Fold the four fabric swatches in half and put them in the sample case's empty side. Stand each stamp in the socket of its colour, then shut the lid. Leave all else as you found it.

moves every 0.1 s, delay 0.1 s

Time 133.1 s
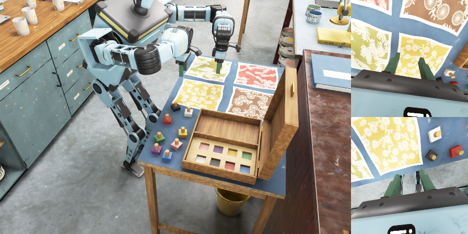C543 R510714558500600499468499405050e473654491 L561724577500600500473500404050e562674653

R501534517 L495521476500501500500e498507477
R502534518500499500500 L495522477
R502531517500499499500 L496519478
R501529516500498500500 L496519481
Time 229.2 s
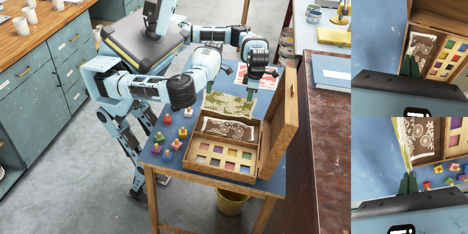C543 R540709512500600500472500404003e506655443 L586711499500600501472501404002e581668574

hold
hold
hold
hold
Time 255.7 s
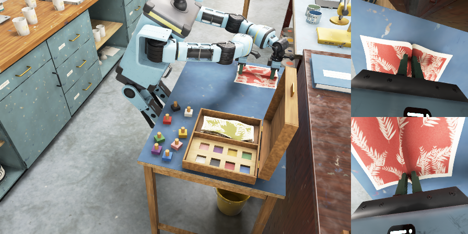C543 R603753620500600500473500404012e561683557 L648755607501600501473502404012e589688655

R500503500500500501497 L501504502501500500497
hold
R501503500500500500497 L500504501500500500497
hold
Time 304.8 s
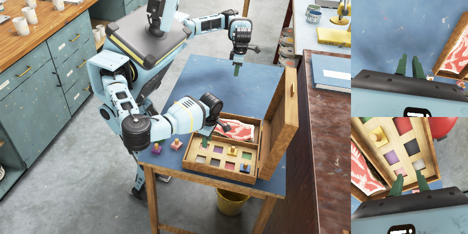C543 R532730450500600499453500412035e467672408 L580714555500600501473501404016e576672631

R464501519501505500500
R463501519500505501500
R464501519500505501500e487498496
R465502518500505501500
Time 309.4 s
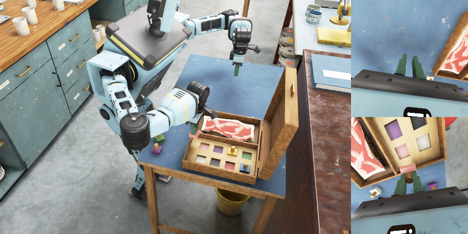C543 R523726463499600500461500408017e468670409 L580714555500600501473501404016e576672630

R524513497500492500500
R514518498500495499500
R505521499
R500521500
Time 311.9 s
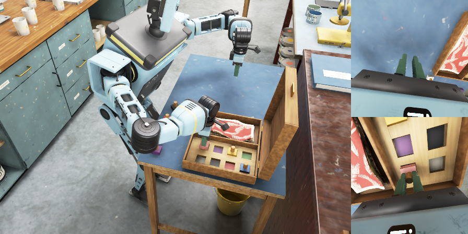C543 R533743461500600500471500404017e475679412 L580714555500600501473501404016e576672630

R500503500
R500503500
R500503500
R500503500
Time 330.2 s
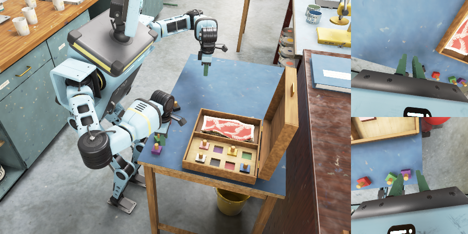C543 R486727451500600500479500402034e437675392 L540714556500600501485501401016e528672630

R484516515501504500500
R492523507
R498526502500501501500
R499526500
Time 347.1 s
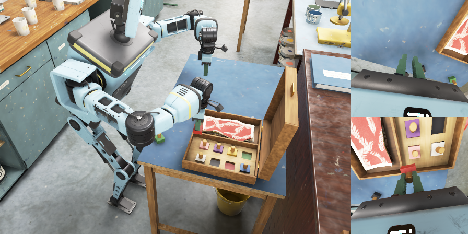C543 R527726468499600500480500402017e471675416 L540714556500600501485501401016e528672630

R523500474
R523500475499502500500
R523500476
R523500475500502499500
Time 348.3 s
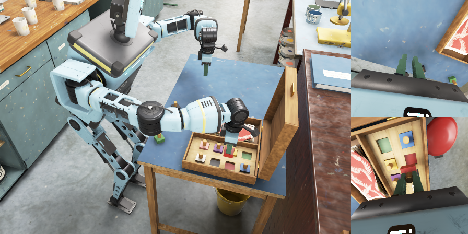C543 R556728436500600501472501404017e479674428 L540714556500600501485501401016e528672630

R504521496499500500500
R501521499
R500519500
R500514500
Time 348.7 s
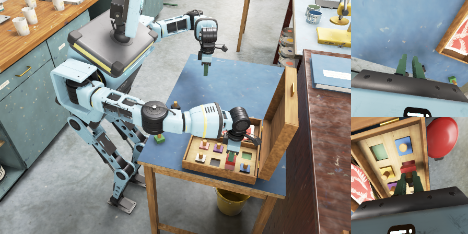C543 R558736434500600500472500404017e481678433 L540714556500600501485501401016e528672630

R500510500
R500505500
hold
hold
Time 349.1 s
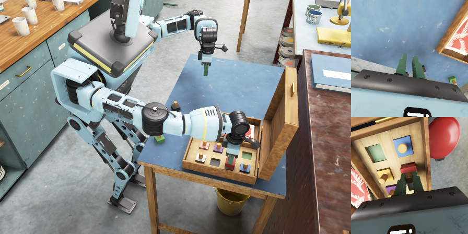C543 R558740434500600500472500404017e481680434 L540714556500600501485501401016e528672630

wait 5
R500501500
R500503500
R500503500
R500503500
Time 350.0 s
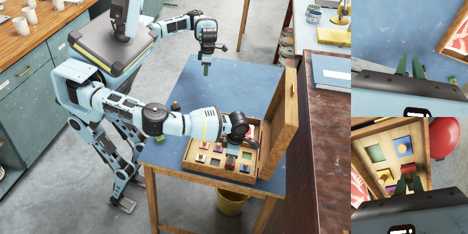C543 R558741434500600500472500404017e481681434 L540714556500600501485501401016e528672630

R500503500
R500503500
R500503500
R500503500
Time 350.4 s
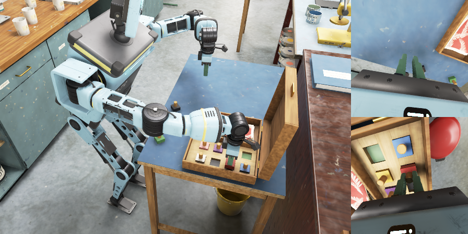C543 R558742434500600500472500404017e482681434 L540714556500600501485501401016e528672630

R500503500
R500503500
R500503500
R500503500
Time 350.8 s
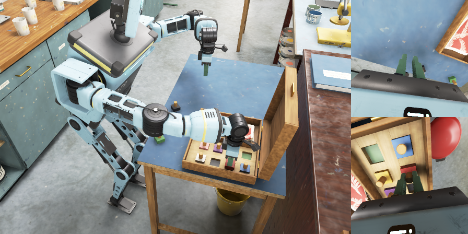C543 R558743434500600500472500404017e482682434 L540714556500600501485501401016e528672630

R500503500
R500502500
R500502500
R500503500
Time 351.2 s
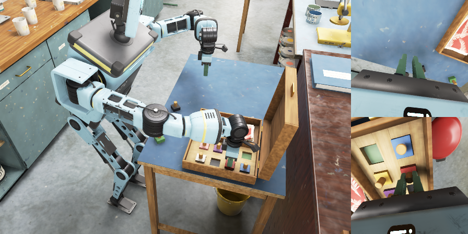C543 R558745434500600500472500404017e482683435 L540714556500600501485501401016e528672630

R500503500
R500502500
R500500500
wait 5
R500500500500500500517
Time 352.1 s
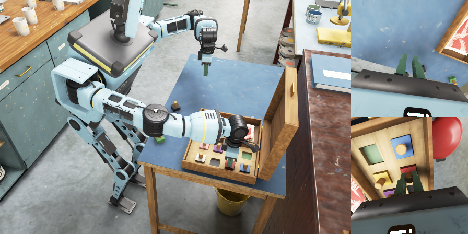C543 R558745434500600500472500404017e482683435 L540714556500600501485501401016e528672630

hold
hold
hold
R500497500
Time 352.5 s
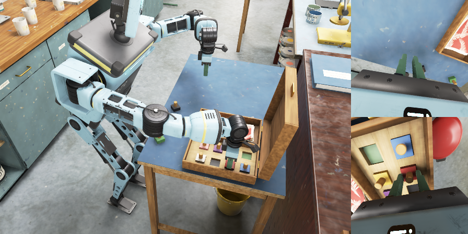C543 R558745434500600500472500404034e482683435 L540714556500600501485501401016e528672630

R500491500
R500484500
R500478500
R499475501
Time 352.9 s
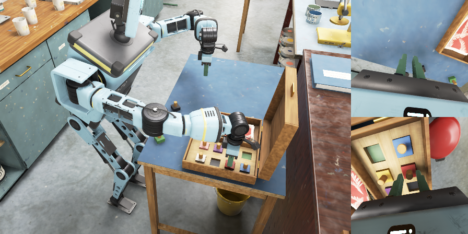C543 R558740434500600500472500404034e481681434 L540714556500600501485501401016e528672630

R498474504
R494479511500498500500
R488486521500495500500
R483493530500494500500
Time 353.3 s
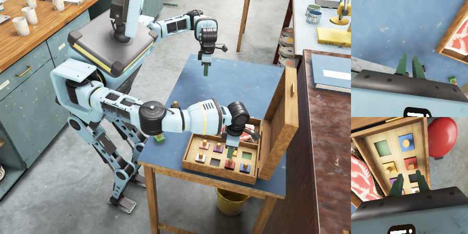C543 R556730437500600500474500403034e480676430 L540714556500600501485501401016e528672630

R481497533501493500500
R480500534501493501500
R480501535500493501500
R480501535500493500500
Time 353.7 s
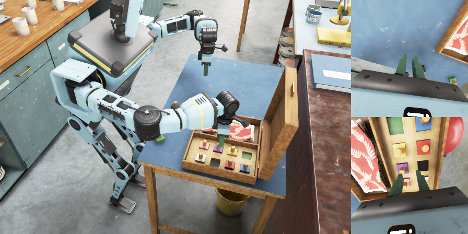C543 R548729452500600500484500401034e476676424 L540714556500600501485501401016e528672630

R480500534501493500500
R481500533501493501500
R481500534500493501500
R481500535500493500500
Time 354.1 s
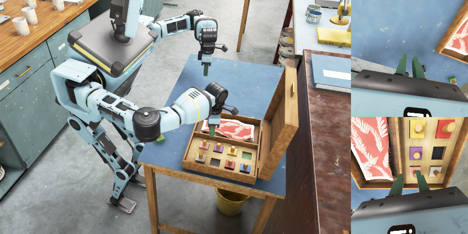C543 R539729466500600500495500400034e476676423 L540714556500600501485501401016e528672630

R481500534501493500500
R481500534501492501500
R481500534500493501500
R481500534500493500500
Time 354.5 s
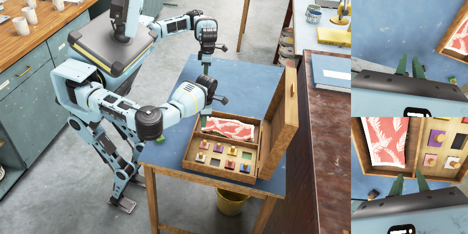C543 R531729481500600500506500400034e477677425 L540714556500600501485501401016e528672630

R480500535500493500500
R480500534500493500500
R481500534500493500500
R481500534500493500500
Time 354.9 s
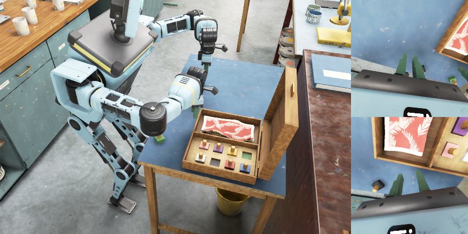C543 R522729496501600500517499401034e480677431 L540714556500600501485501401016e528672630

R481500534501493501500
R481500534501493501500
R481500534500493500500
R480500534500493500500
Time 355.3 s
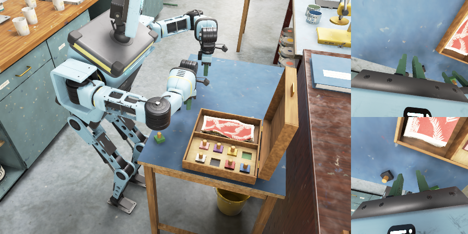C543 R514729511500600500527500404034e484678439 L540714556500600501485501401016e528672630

R480500534500492500500
R481501534500493500500
R481503533500493500500
R484509528500494500500
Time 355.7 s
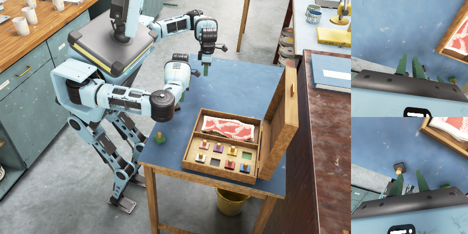C543 R505729526500600500537500407034e487678450 L540714556500600501485501401016e528672630

R490517519501496500500
R495522509
R498525503
R500525500500500500500
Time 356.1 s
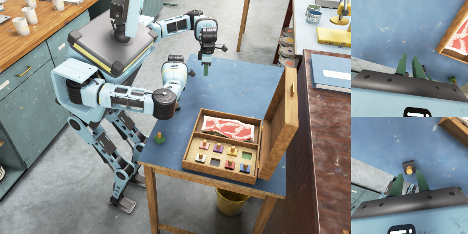C543 R501737533500600500542500409034e489682457 L540714556500600501485501401016e528672630

R500523500
R500518500
R500514500
R500509500
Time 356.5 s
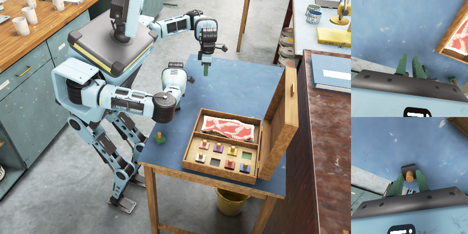C543 R501746533500600500542500409034e488687457 L540714556500600501485501401016e528672630

hold
R500500500
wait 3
R500500500500500500494
hold
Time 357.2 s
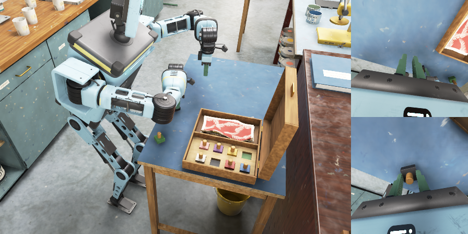C543 R501748533500600500542500409034e488688457 L540714556500600501485501401016e528672630

R500500500500500500494
R500500500500500500494
hold
R500500500500500500494
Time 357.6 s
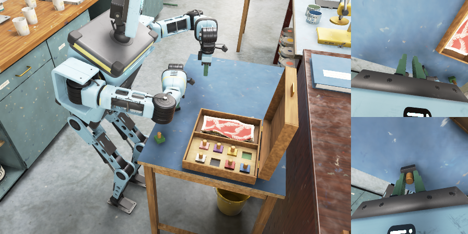C543 R501748533500600500542500409022e488688457 L540714556500600501485501401016e528672630

hold
R500500500500500500494
hold
R500500500500500500494
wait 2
R500494500
R500488500
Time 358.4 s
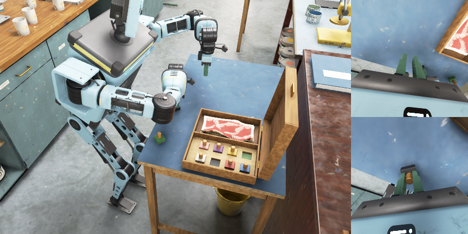C543 R501748533500600500542500409017e488688457 L540714556500600501485501401016e528672630

R500483500
R500479500
R500476500
R500477500
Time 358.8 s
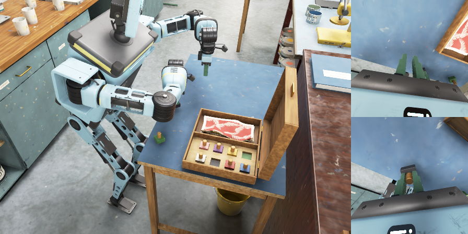C543 R501741533500600500542500409017e488684457 L540714556500600501485501401016e528672630

R500477499
R501477498
R505480491500502501500
R509484482500504501500
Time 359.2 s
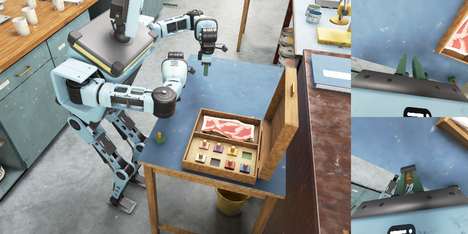C543 R501730533500600500542500409017e489679457 L540714556500600501485501401016e528672630

R511491474500506500500
R513496470499507500500
R514499468499507500500
R515500468500507500500
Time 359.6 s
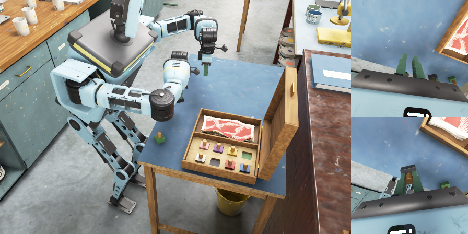C543 R506726523500600500534500406017e487676448 L540714556500600501485501401016e528672630

R514500468500507500500
R514500468500507500500
R514500468500507500500
R515500468500508500500
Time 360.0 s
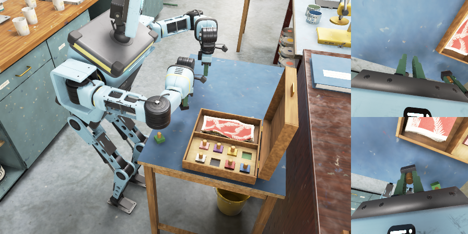C543 R512726508500600500524500403017e483676437 L540714556500600501485501401016e528672630

R515500468499508500500
R514500468499507500500
R514500468500507500500
R514500468500507500500
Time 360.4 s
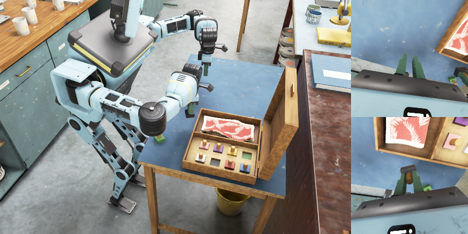C543 R518726494499600500513500401017e479676429 L540714556500600501485501401016e528672630

R514500468500507500500
R514500468500507499500
R515500468500508499500
R514500468499508500500
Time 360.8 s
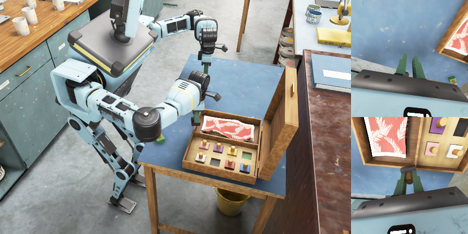C543 R525726480500600500502500400017e475676422 L540714556500600501485501401016e528672630

R514500468499507500500
R515500468500507500500
R515500468500507500500
R514500468500507500500
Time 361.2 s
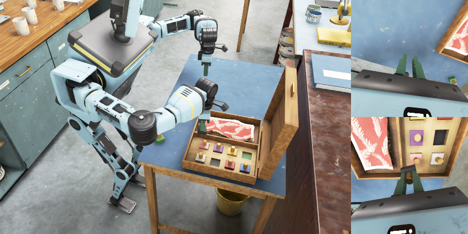C543 R531726466500600500491500400017e472676418 L540714556500600501485501401016e528672630

R514500468500507499500
R514500468499508499500
R514500468499507500500
R514501468500507500500
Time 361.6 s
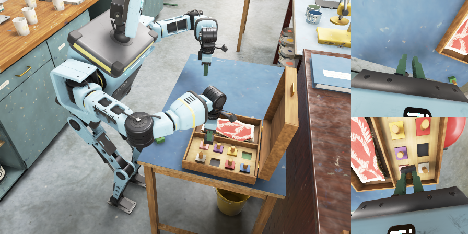C543 R537726452500600500480500402017e470676416 L540714556500600501485501401016e528672630

R513506471500507500500
R511512476500505500500
R506518486499503500500
R502521495
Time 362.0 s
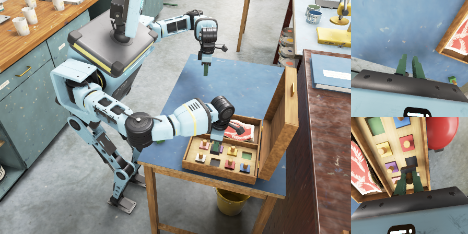C543 R543728440499600500470500404017e470677416 L540714556500600501485501401016e528672630

R501521499
R500518500
R500514500
R500511500
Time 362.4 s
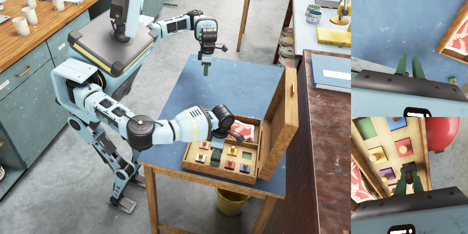C543 R544737438500600499469499405017e470681416 L540714556500600501485501401016e528672630

hold
R500501500
hold
R500500500501500500500
